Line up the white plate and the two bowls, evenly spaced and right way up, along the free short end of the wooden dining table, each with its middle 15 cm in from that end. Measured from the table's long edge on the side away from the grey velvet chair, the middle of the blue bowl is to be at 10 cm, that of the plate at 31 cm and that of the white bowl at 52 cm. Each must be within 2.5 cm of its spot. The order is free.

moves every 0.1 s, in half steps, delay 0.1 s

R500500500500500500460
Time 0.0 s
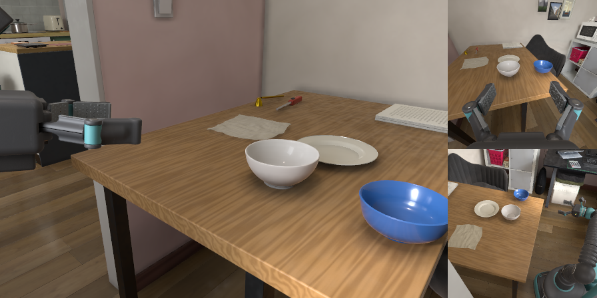C521 R472526341582516555556495418096e365531384

R510502494500500500460
R524506482498500501460
R547510481495500504500
R569514489492502506500
R583518509488504507460
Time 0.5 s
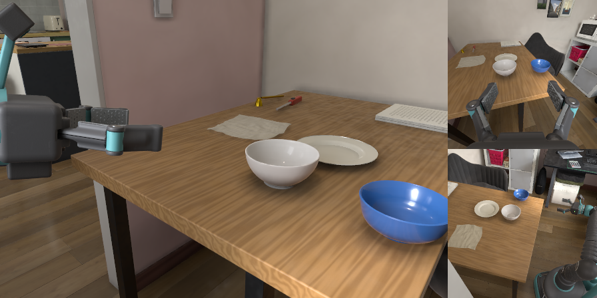C521 R477528338582518555557495418091e367529379

R587520529485504510463
R587522542482504513500
R587524544482504513500
R585524546482504513500
R585528546482504513500
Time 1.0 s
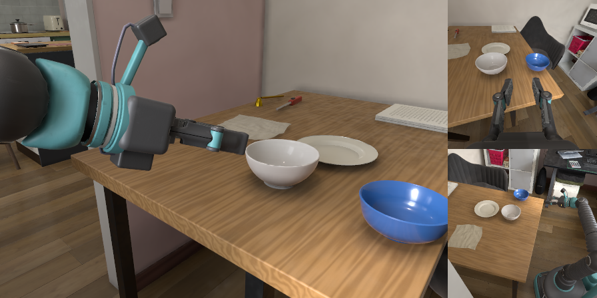C521 R503534347580535549555488418038e369524361

R585530546482504513500
R585532546482506513500
R583534545482506513500
R583536545482504513500
R583538543482504513500
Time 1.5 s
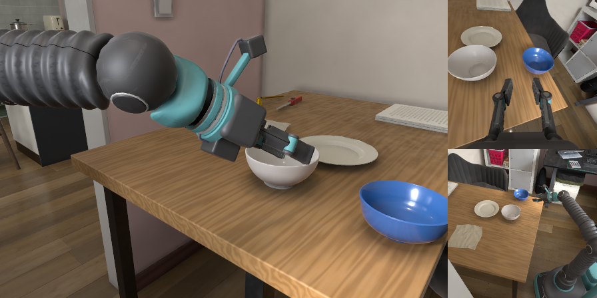C521 R523542358576551539554482418038e384521350

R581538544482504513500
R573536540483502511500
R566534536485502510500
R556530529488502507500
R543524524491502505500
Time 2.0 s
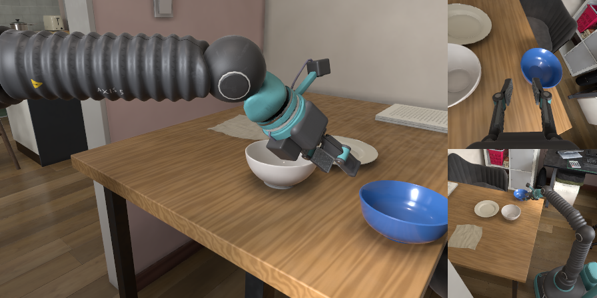C521 R546553369570566527555475420038e407521349

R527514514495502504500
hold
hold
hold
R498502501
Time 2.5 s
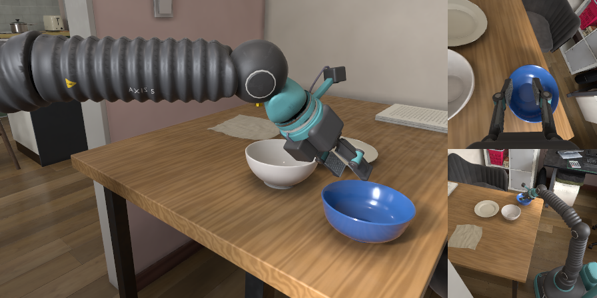C521 R550555372568569524555474420038e415523350

R489506509500508500500
R482512515498516501500
R484524521498520501500
R495538522498520501500
R511542517
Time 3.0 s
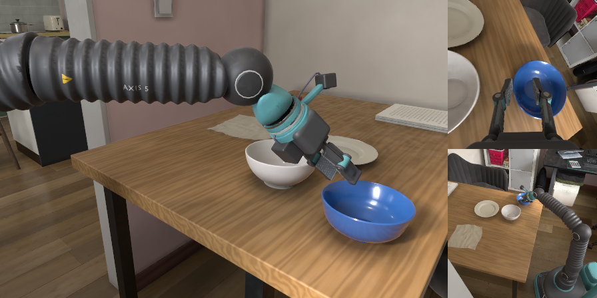C521 R548559375570569516545474415038e412522351

R523538509500504500500
R524530503
R515520503
R508510501
hold
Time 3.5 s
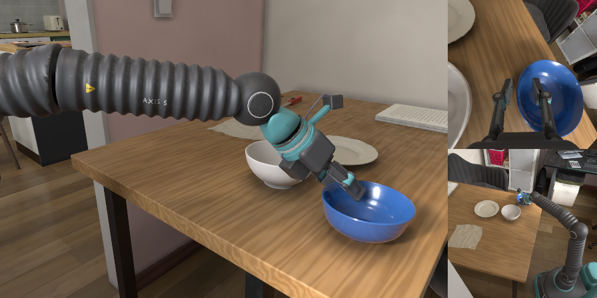C521 R552567377571570513542474413038e416523352

hold
R500500500500500500462
hold
hold
hold
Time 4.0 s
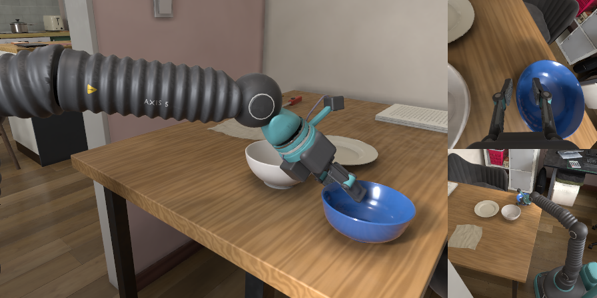C521 R552568377571570513542473413038e416523352

hold
hold
hold
hold
hold
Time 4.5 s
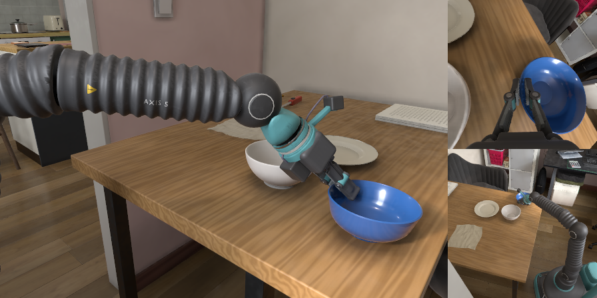C521 R552568377571569513542473413008e416523352

hold
R494486502
R488470507500498500500
R482446513499494498500
R473434518497492500500
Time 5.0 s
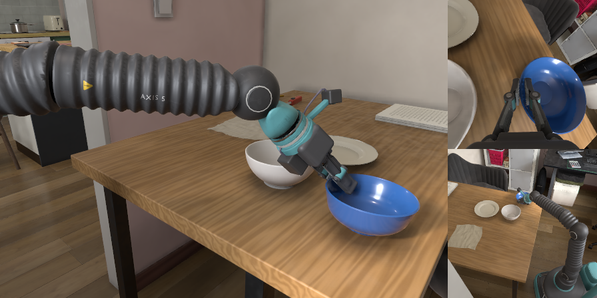C521 R551564378570570514543474414008e415523352

R458424525499490498500
R445426534499486498500
R431436542499482498500
R422454550499480498500
R414472556499478498500
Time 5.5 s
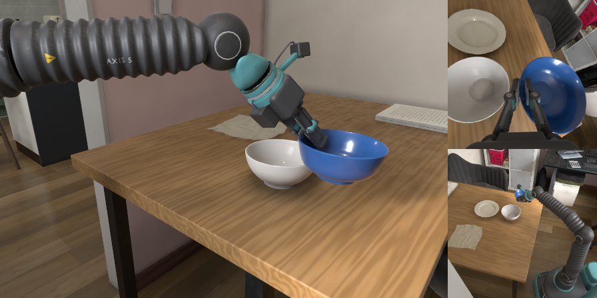C521 R537546387568570523553474420008e406521351

R411486556499478498500
R411494556498478501500
R410498558498476501500
R410500558499476498500
R409498556499478498500
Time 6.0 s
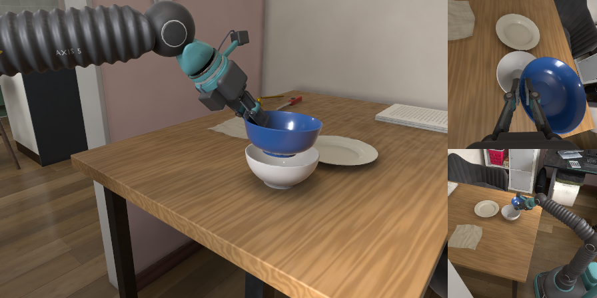C521 R513544403562570536569474432008e391521347

R410498558500478500500
R410500558500476500500
R410500558499476498500
R410500558499476498500
R410500558500476500500
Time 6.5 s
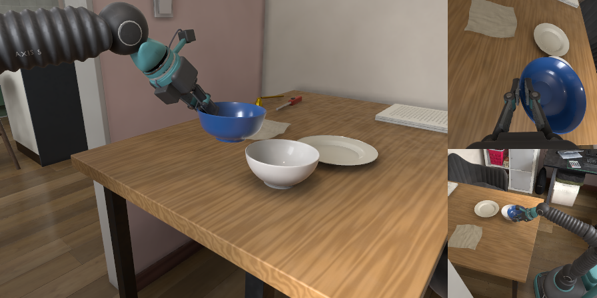C521 R489544418554569548581473448008e379522339

R409498556500478500500
R409498556500478500500
R410500558500476500500
R410500558499476498500
R410502558499476498500
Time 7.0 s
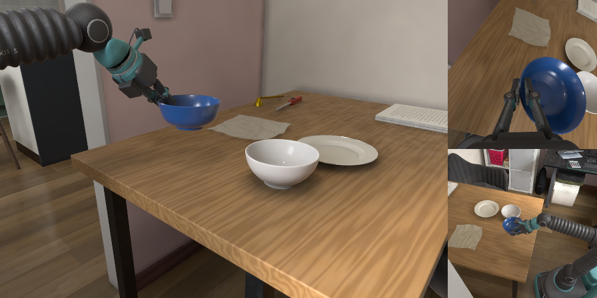C521 R465544434542570558590474466008e377523331

R410508558500476500500
R411518556500478500500
R416532552500478500500
R423544549500480500500
R437552540500484500500
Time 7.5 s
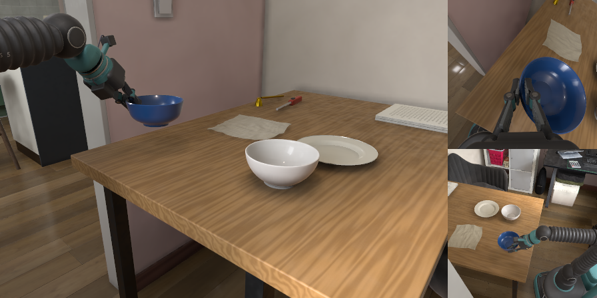C521 R444548447531570564595474483008e382524325

R450554531502488499500
R464546522500490497500
R476536515499494498500
R488520507500496500500
hold
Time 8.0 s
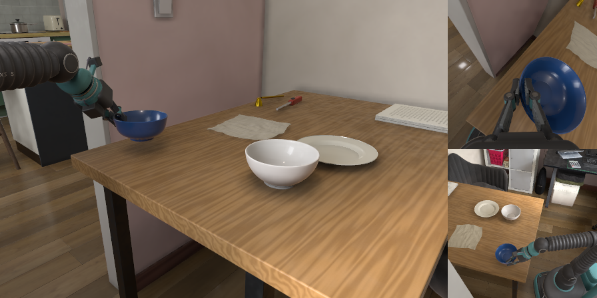C521 R431561455524570567596474493008e385524325

hold
hold
R500512500502500496500
R501522502506500495500
R500524500507500496500
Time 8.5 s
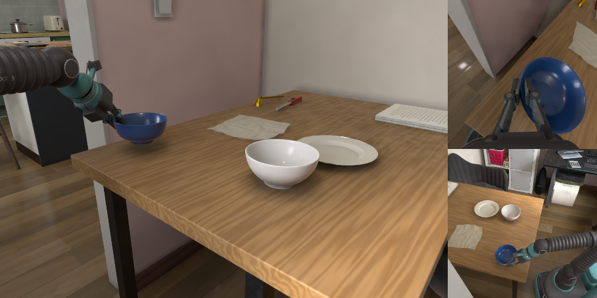C521 R431562455523569568596474494008e385524325

R502520499
R502514499503500497500
R500510500503500497500
hold
hold
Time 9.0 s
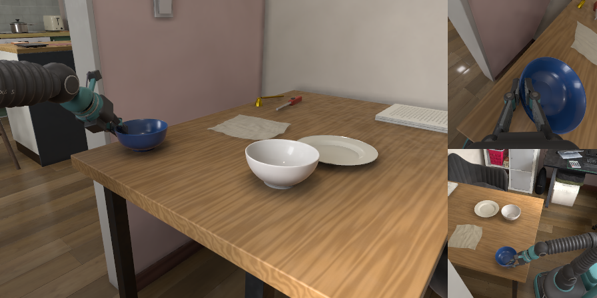C521 R431567456524566571596473492008e385524323

hold
R502500499500500500530
hold
hold
hold
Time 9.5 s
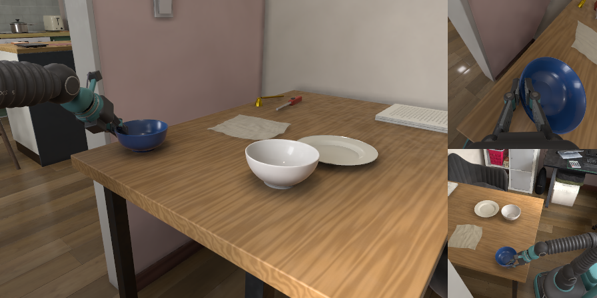C521 R431568456524566572596473492012e385524323

hold
hold
hold
hold
R495482488500502500500
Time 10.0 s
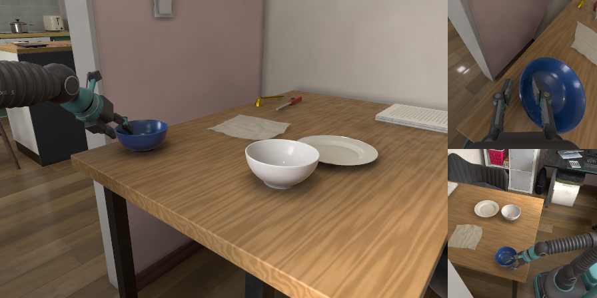C521 R431568456524566572596473492038e385524323

R492462475
R496440461500504500500
R510432455498508501500
R546446464500514503500
R587468479500518503500
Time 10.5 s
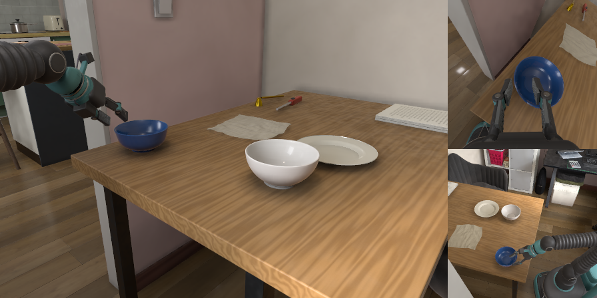C521 R432555447527566570596473488038e382526317

R606484484500522503500
R608488477500522503500
R607492465500522503500
R602494453500524503500
R596496443498524501500
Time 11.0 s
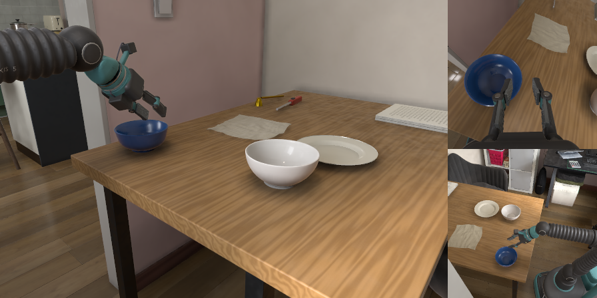C521 R457551441536567565593476472038e377524327

R591500434498522501500
R590502432498522501500
R591504434500524503500
R595508439500524503500
R596510443498522501500
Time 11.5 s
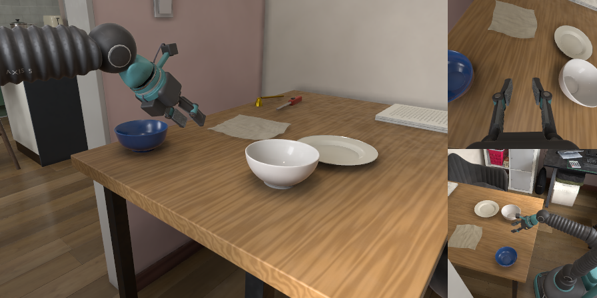C521 R481551424547568556586479454038e376523336

R591510450498520501500
R580510459498518501500
R567510467500516500500
R550510476500512500500
R528504487
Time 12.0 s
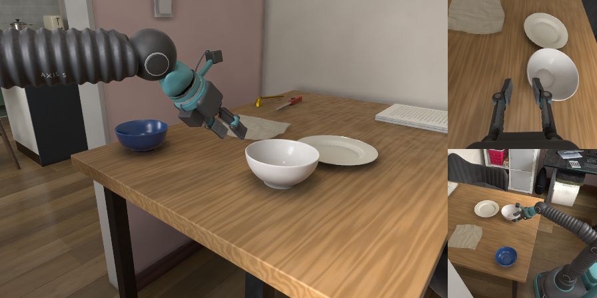C521 R504553411554569547577481439038e384521344

hold
hold
hold
R515518511
R529534522
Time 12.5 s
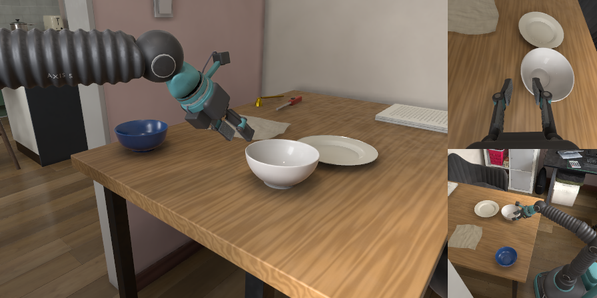C521 R506553410555569546576480438038e386521345

R536546530
R536542530
R532538525
R523526518
R511514509
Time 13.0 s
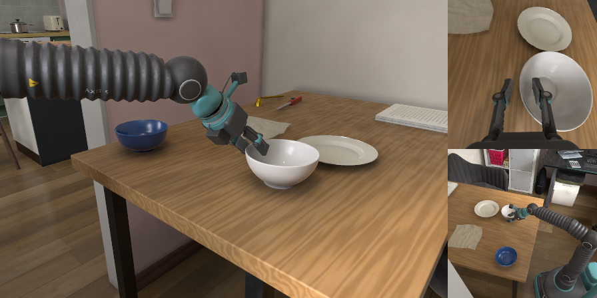C521 R516565417555570546576480438038e396521349

hold
hold
hold
R499498498500500500462
hold
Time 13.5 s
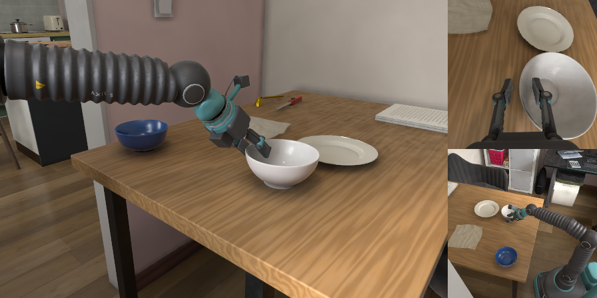C521 R516566418555569546576480438038e397521350

R500500500
hold
hold
hold
hold
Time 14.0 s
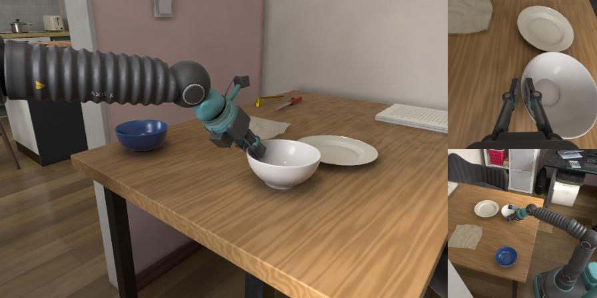C521 R516566418555569546576481438012e397521350

hold
hold
hold
R499486496500502500500
R498472488
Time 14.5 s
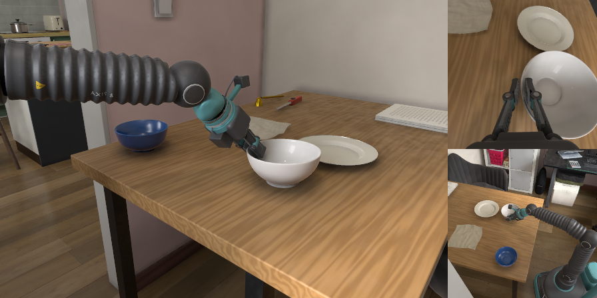C521 R516566418555570546576481438011e397521350

R497458481499504498500
R498450473499506498500
R495452454499508498500
R494468437500510500500
R496492436500512500500
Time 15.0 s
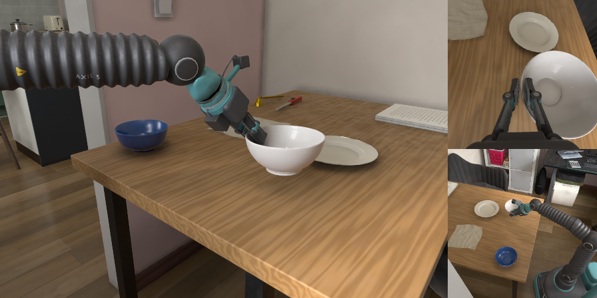C521 R516555410558570543573480434011e394521348

R496516443499512498500
R496528459499508498500
R497526471500506500500
R498518486
hold
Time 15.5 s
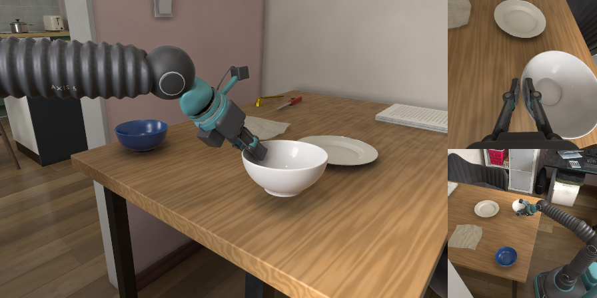C521 R515559398561569539567481428011e387521346

hold
R500498500
R500500500
R500510500500500500500
R497522500501500502500
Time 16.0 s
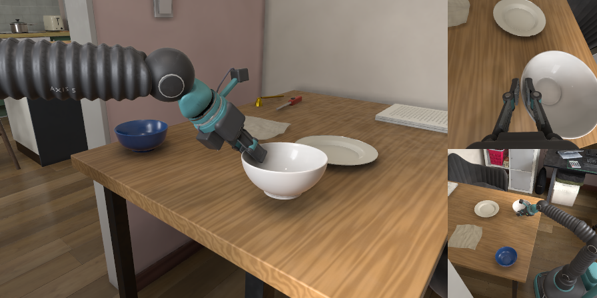C521 R514560398561570539567481428011e387521346

R497526500503500503500
R497520500503500503500
R498516501503500503500
R498512501
hold
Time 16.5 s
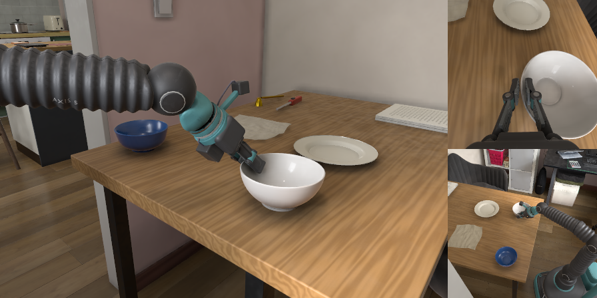C521 R514565398559570540568485428011e387521346

hold
hold
R500500500500500500527
hold
hold
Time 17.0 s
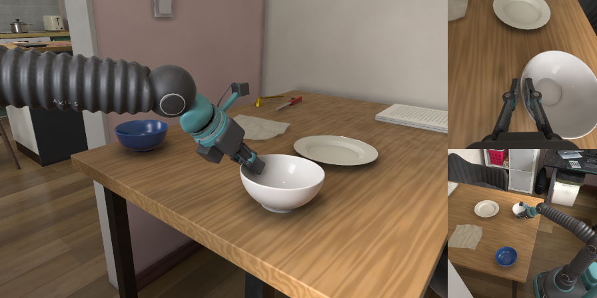C521 R514566398559570540568485428011e387521346

hold
hold
hold
hold
hold
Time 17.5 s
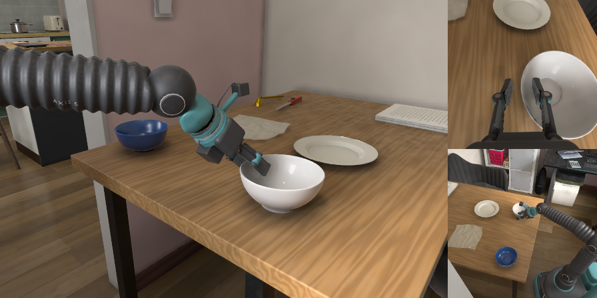C521 R514566398559570540568485428038e387521346

R491482492500498500500
R481462487497498500500
R473442483493496495500
R475438489489492493500
R492454506483486489500
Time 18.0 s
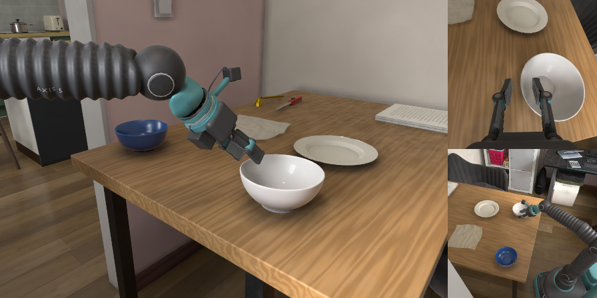C521 R510557395559570540569481430039e384521345

R516482528476480487500
R529502541474480485500
R532508544476480484500
R532510544476480484500
R533512543473480483500
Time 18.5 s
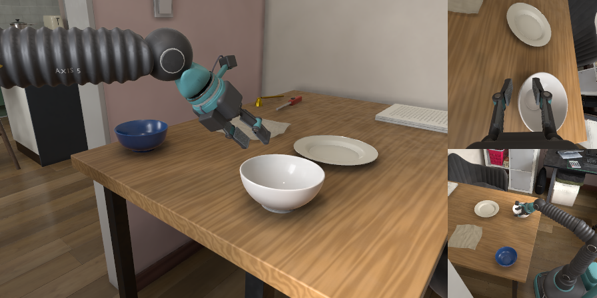C521 R515554404562570535576458450038e389521346

R533512543475480482500
R532514544476478484500
R530514542476478484500
R532516541475480482500
R532516544475480482500
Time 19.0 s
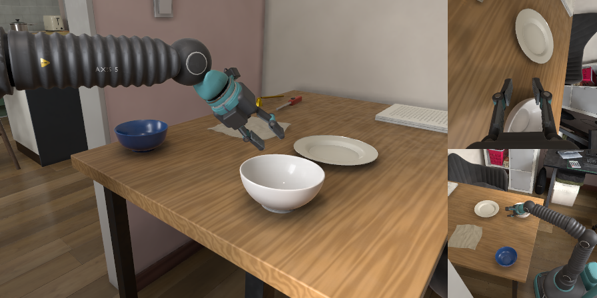C521 R523557415566569530575438477038e399521351

R532518544476480484500
R530518542476480484500
R531520540474480485500
R528518536477482485500
R524516532481484487500
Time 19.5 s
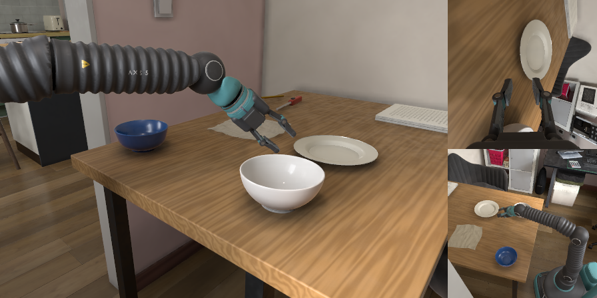C521 R532562426571565527566425507038e409522358

R518512527485486489500
R514510520488490492500
R509504511493494495500
hold
R500500500
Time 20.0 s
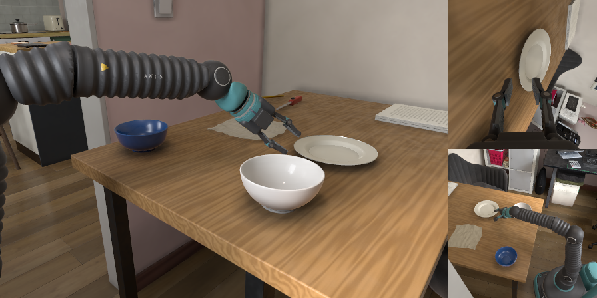C521 R536565432573563527559422521039e414524362

hold
R500502500
R512514505
R526528509
R537530513
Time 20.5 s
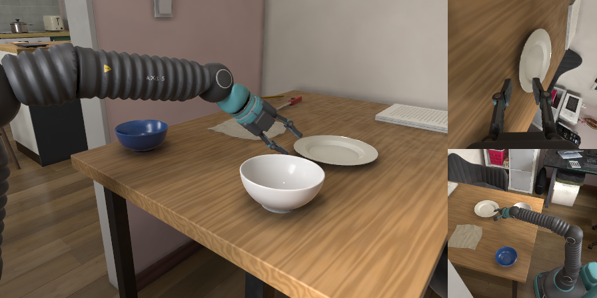C521 R538567433573563527559422521038e415524363

R540520513
R537512513
R530504511
R516500507
hold
